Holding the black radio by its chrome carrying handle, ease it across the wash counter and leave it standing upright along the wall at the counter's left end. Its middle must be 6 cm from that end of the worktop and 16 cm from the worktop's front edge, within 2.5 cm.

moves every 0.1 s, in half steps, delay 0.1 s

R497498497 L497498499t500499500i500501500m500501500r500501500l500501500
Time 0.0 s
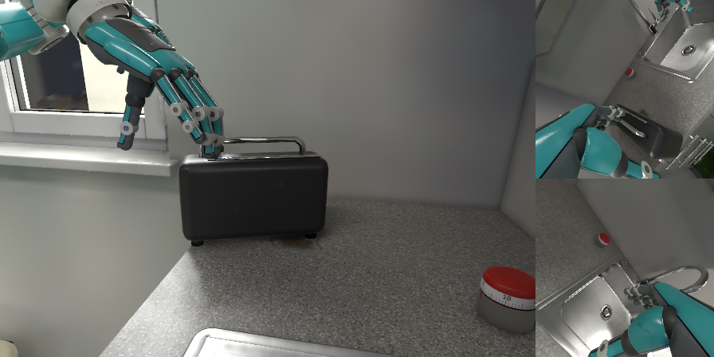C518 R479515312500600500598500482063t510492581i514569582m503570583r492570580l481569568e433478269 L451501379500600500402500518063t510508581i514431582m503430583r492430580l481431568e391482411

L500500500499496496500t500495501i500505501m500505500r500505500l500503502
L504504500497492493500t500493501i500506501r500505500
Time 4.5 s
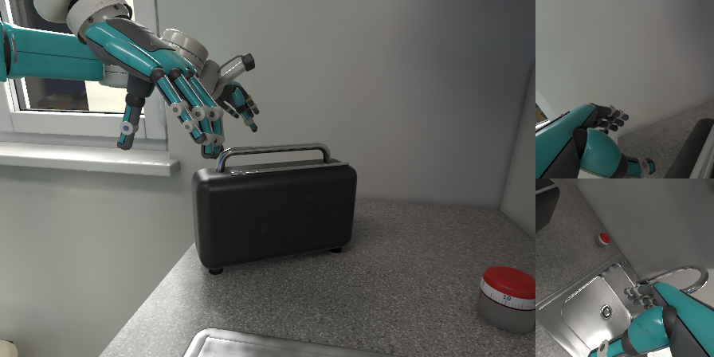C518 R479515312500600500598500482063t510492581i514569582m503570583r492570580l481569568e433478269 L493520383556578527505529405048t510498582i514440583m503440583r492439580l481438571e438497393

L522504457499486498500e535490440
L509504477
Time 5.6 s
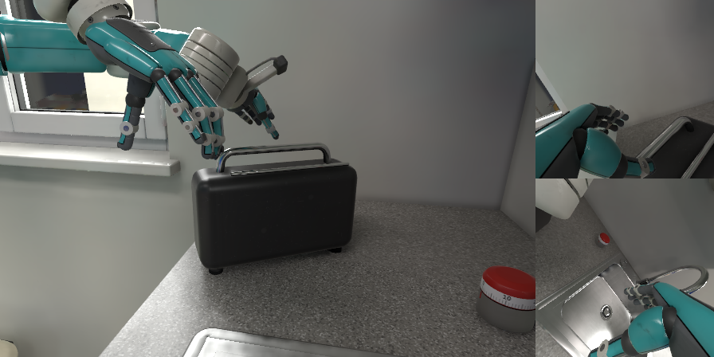C518 R479515312500600500598500482063t510492581i514569582m503570583r492570580l481569568e433478269 L499520374554577533515530406048t510498582i514440583m503440583r492439580l481438571e446493381

hold
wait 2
L495514498t500497500i500503500m500505500r500505500l501505501
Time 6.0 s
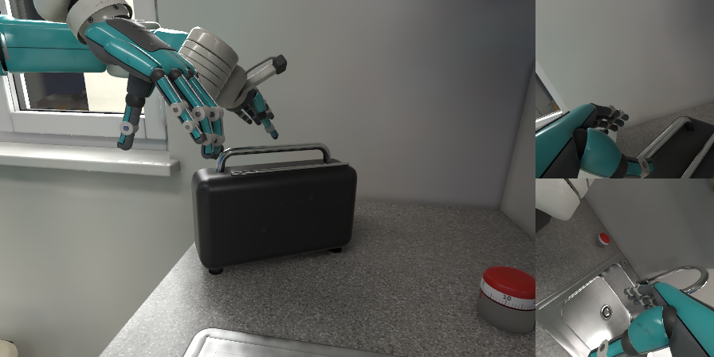C518 R479515312500600500598500482063t510492581i514569582m503570583r492570580l481569568e433478269 L499520374554577533515530406048t510498582i514440583m503440583r492439580l481438571e446493381

L496530495
L496536495t500497500i500503500m500505500r500505500l500506501
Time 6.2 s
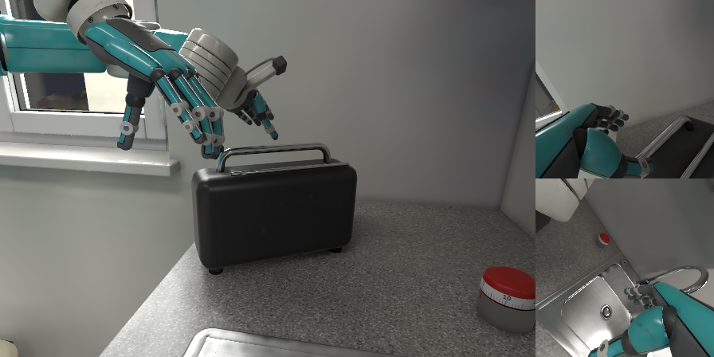C518 R479515312500600500598500482063t510492581i514569582m503570583r492570580l481569568e433478269 L498521374554577533515530406047t510498582i514440583m503441583r492440580l482440572e446494381

L497536497t500497500i500503500m500505500r500505500l500505500
L497530497t500497500i500503500m500505500r500505500l500505500
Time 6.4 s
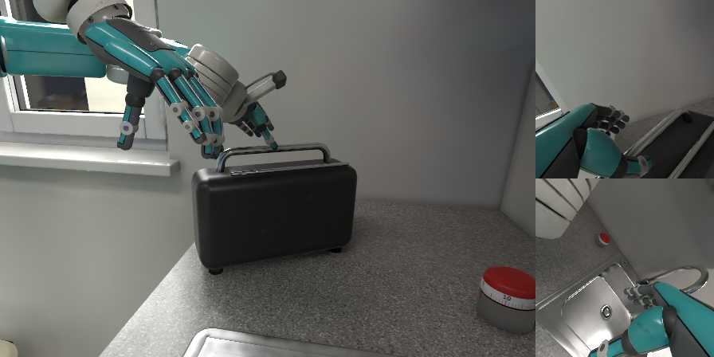C518 R479515312500600500598500482063t510492581i514569582m503570583r492570580l481569568e433478269 L498525373554577533515530406042t510495582i514443583m503445583r492444580l482444572e446496381

L496522500t500497500i500503500m500505500r500505500l500504500
L496510500t500497500i500504500m500505500r500505500l500504500e503500492
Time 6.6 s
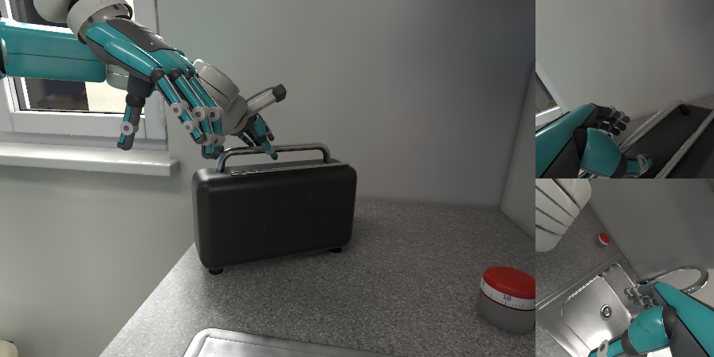C518 R479515312500600500598500482063t510492581i514569582m503570583r492570580l481569568e433478269 L499529373554577533515530406038t510494582i514445583m503448583r492447580l482447572e446498380

L496502500t500497500i500504500m500505500r500505500l500504500
Lt500496500i500505500m500505500r500505500l500504500
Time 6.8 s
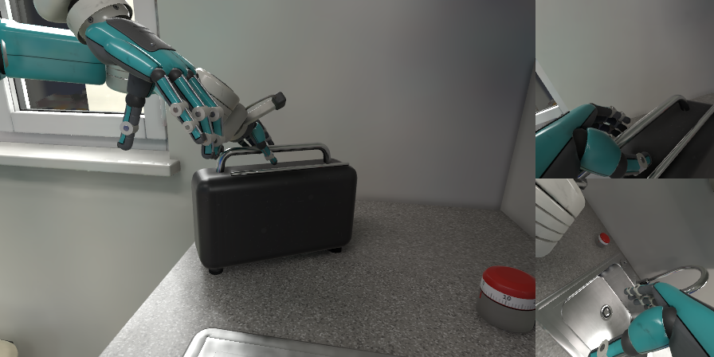C518 R479515312500600500598500482063t510492581i514569582m503570583r492570580l481569568e433478269 L498530373554577533515530406033t510492582i514447583m503451583r492450580l482450572e446498380

Lt500495500i500506500m500505500r500505500l500504500
Lt500495500i500507500m500505500r500505500l500505500
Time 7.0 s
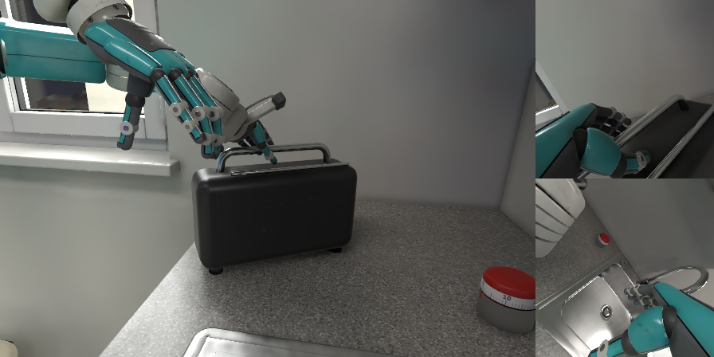C518 R479515312500600500598500482063t510492581i514569582m503570583r492570580l481569568e433478269 L498530373554577533515530406029t510490582i514449583m503454583r492453580l482452572e446498380

Lt500494500i500507500m500505500r500505500l500505500
Lt500494500i500507500m500505500r500505500l500505500
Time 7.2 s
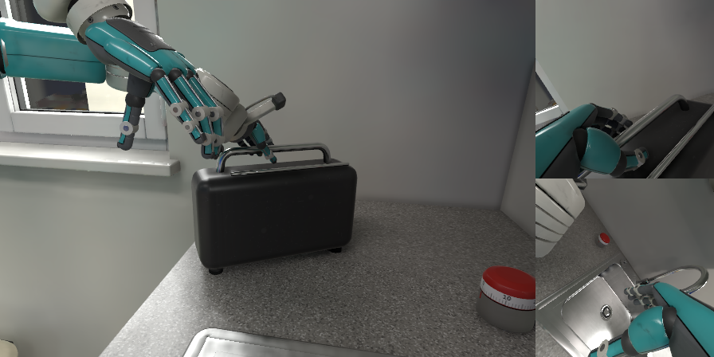C518 R479515312500600500598500482063t510492581i514569582m503570583r492570580l481569568e433478269 L498530373554577533515530406022t510487582i514454583m503457583r492456580l482455572e446498380

Lt500494500i500507500m500505500r500505500l500505500
Lt500494500i500502500m500506500r500505500l500506500
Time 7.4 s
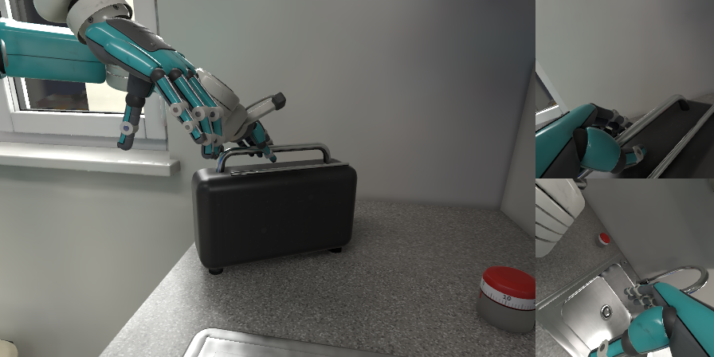C518 R479515312500600500598500482063t510492581i514569582m503570583r492570580l481569568e433478269 L498530373554577533515530406015t510484583i514457583m503460583r492459580l482458572e446498380

L497498497t500494500i500501499m500506500r500505500l500506500
Lt500494500r500505500l500505500
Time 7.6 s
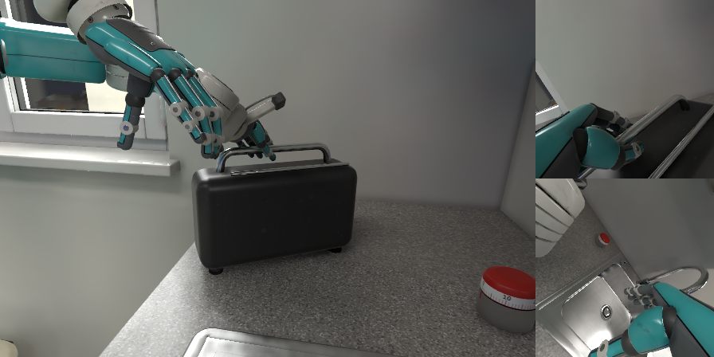C518 R479515312500600500598500482063t510492581i514569582m503570583r492570580l481569568e433478269 L498530374554577533515530406009t510480583i514458584m503463583r492462580l482462572e446498380

Lt500493500r500504500
Lt500494499i500503499r500504500
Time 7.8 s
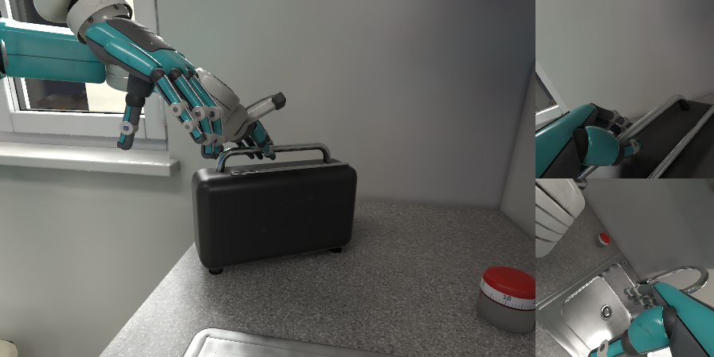C518 R479515312500600500598500482063t510492581i514569582m503570583r492570580l481569568e433478269 L498530373554577533515530406005t510477583i514457583m503466583r492465581l481465572e446498380

Lt501484493i500511497m500505497l500502500
Lt504473482i499519492m501509494
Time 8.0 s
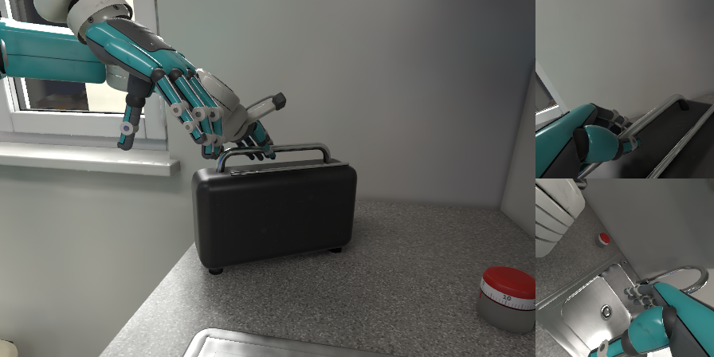C518 R479515312500600500598500482063t510492581i514569582m503570583r492570580l481569568e433478269 L499530373554577533515530406003t510475583i514457583m503467583r492468581l482466572e446498380

L496494500t506468475i499523489m501511493
L495486498t506468474i498524487
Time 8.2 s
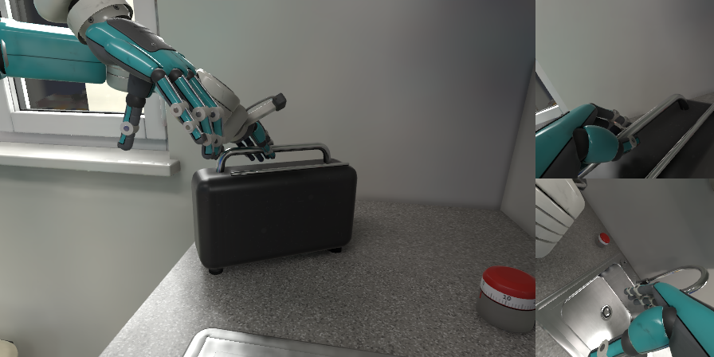C518 R479515312500600500598500482063t510492581i514569582m503570583r492570580l481569568e433478269 L499531373554578533515530406000t510472582i515458583m502469582r492469581l481468572e446498380

L495474498t507467471i498526485
R494498496 L493466498t508466467i499527483m501510494
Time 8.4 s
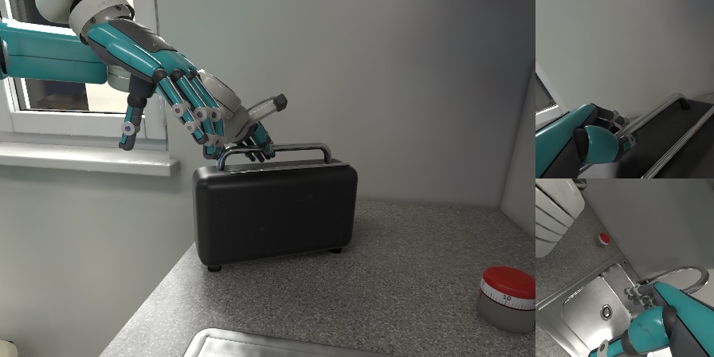C518 R479515312500600500598500482063t510492581i514569582m503570583r492570580l481569568e433478269 L499531373554578533515530406000t510470581i514459583m503470581r492469581l481468572e446498380

L494464500t508466464i499527482l501502499
L495460504t507467465l502503499
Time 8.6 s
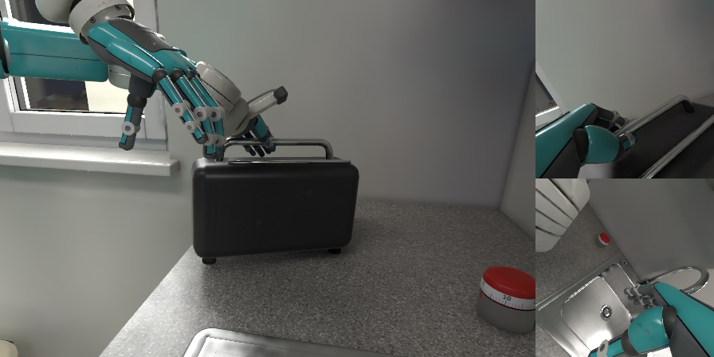C518 R479515312500600500598500482063t510492581i514569582m503570583r492570580l481569568e433477269 L499528374554578533515530406000t511469580i514460583m503471581r492469581l481468573e446496380

L495470504t507470469m501505497r500501499l502503498
L494482502l500502499
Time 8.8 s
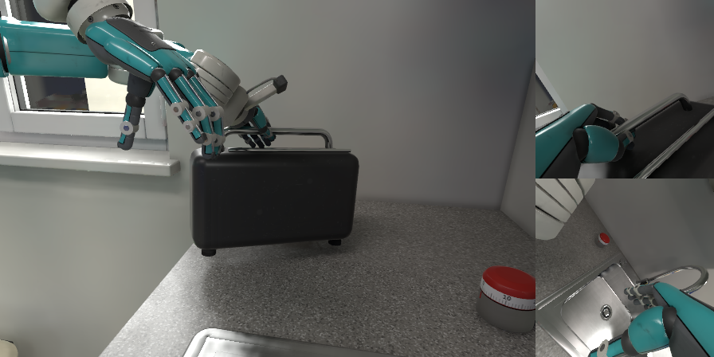C518 R479515312500600500598500482063t510492581i514569582m503570583r492570580l481569568e433477268 L499525374554578533515530406000t511466579i513462582m503474579r492470580l482469572e446495381

hold
Li499526483r501502499l498500500
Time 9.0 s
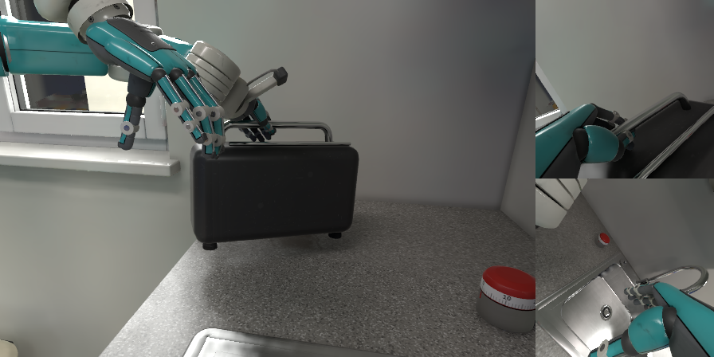C518 R479515312500600500598500482063t510492581i514569582m503570583r492570580l481569568e433478269 L499523375554577533515530406000t511466579i513462582m503474579r492469580l483471571e446494382

hold
L495494498t507470470m500504498l498500500
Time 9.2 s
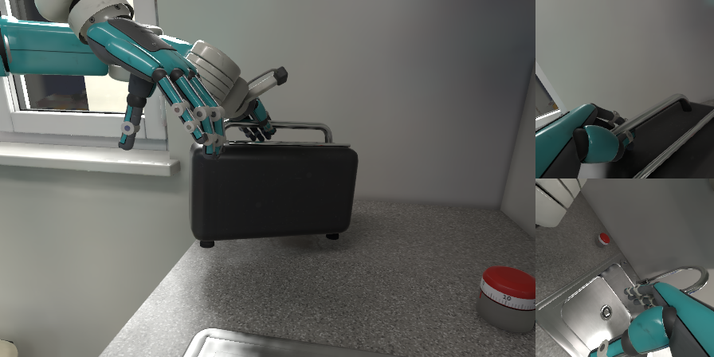C518 R479515312500600500598500482063t510492581i514569582m503570583r492570580l481569568e433478268 L499523375554577533515530406000t511466579i513462582m503474579r492470580l483470571e446494382

L495494504500502500500r499499501
L496494512500504500500
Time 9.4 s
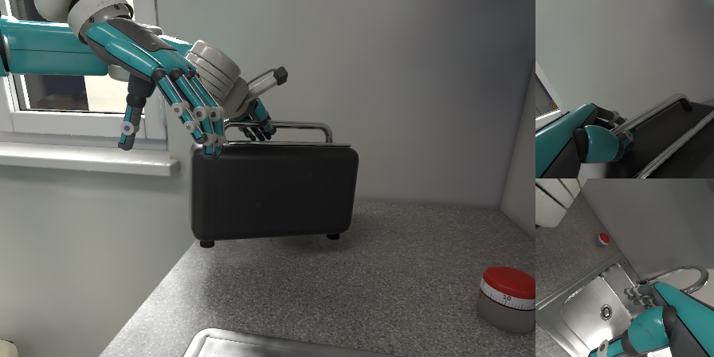C518 R479515312500600500598500482063t510492581i514569582m503570583r492570580l481569568e433478268 L499523375554577533515530406000t511466579i514462582m503474580r493471579l482470571e446494382

L500492522500506500500
L501492532502508499500
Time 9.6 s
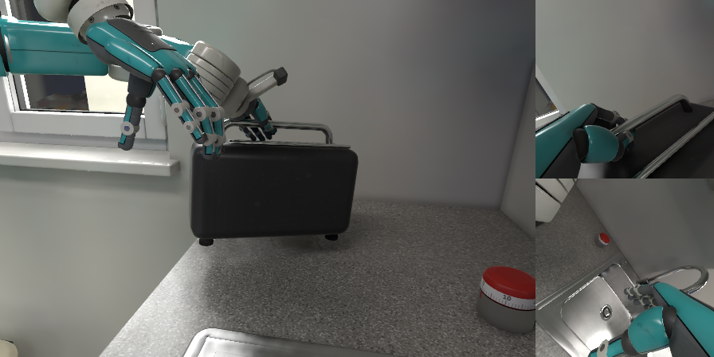C518 R479515312500600500598500482063t510492581i514569582m503570583r492570580l481569568e433478269 L499523376554578532514530406000t511466579i514462582m503473580r492471579l482469571e445494383

L504492544502510499500t506470471r500500501
L506494555501512497500
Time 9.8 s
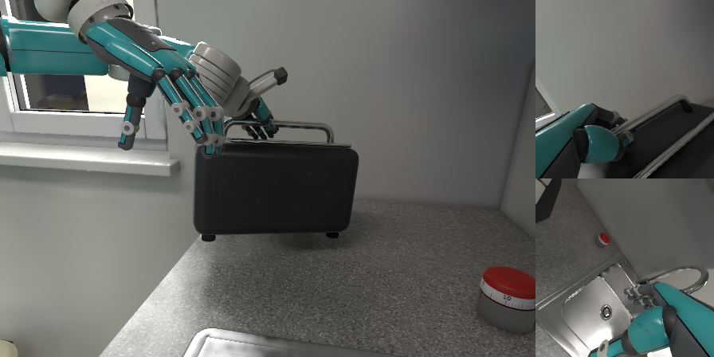C518 R479515312500600500598500482063t510492581i514569582m503570583r492570580l481569568e433478269 L500523379555577531511530405000t511466579i514462582m503473580r492472579l482469571e444494385

L509492567501514497500
L510492577502518499500
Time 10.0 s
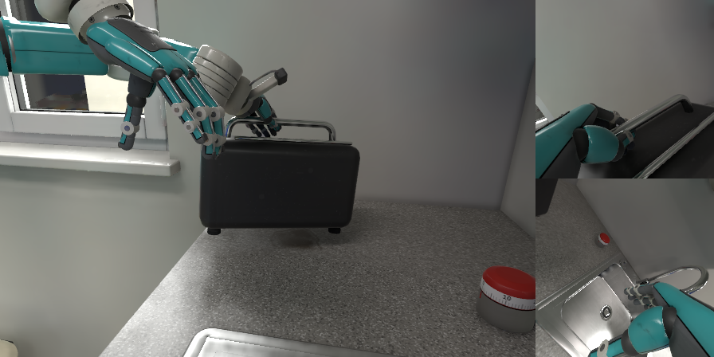C518 R479515312500600500598500482063t510492581i514569582m503570583r492570580l481569568e433478269 L501524385557577529507530405000t511466579i514462582m503473580r492472579l482469571e441494389

L512492583502520499500m500504498r500500499l499502499e467492538
L511492586501520497500
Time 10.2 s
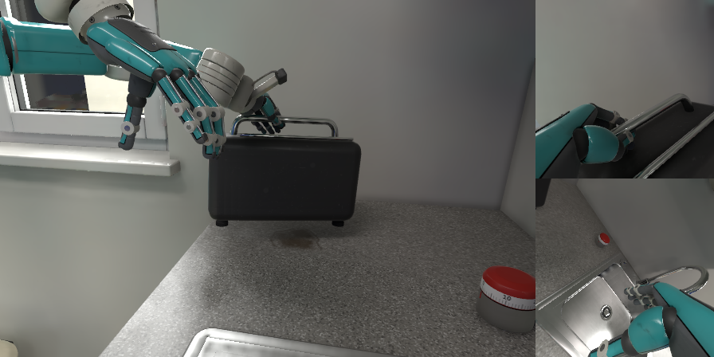C518 R479515312500600500598500482063t510492581i514569582m503570583r492570580l481569568e433478268 L503524393559577526502531405000t511467579i514462582m503473580r492472579l482469571e437494394

L511490586499520498500
L512490587501520497500t506471472m500503498r500501500l498501500
